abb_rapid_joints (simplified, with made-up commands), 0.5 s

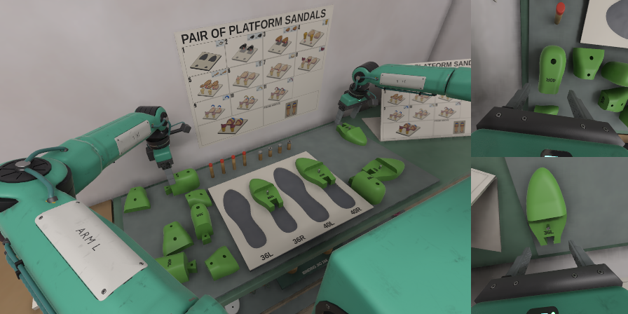R joints 90 56 -98 69 -90 71 12, 718 -515 71, 20 0 -98, -1 100 0, 78. L joints 100 32 -112 71 -76 77 121, 726 252 94, 0 0 -100, -100 8 0, 78. Torso joints 589. Base. Camera 84 257 614, 73 -28 -62, -42 -90 -8
T_ROB_R: MoveAbsJ [89.9,56.2,-97.9,68.5,-89.9,71.3,12.5], v10, fine, tool0;
T_ROB_R: g_MoveTo 78.2;
T_ROB_L: MoveAbsJ [99.9,32.1,-111.9,70.6,-76.4,77.2,121.0], v10, fine, tool0;
T_ROB_L: g_MoveTo 77.8;
Set_torso [588.6];
Set_base [0.0,0.0,0.0];

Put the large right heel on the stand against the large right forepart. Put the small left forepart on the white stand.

T_ROB_R: MoveAbsJ [87.2,55.1,-98.0,67.0,-90.1,68.6,12.1], v60, fine, tool0;
T_ROB_L: MoveAbsJ [97.3,31.6,-112.4,69.8,-77.5,74.8,121.4], v80, fine, tool0;
Set_base [0.0,0.1,0.0];
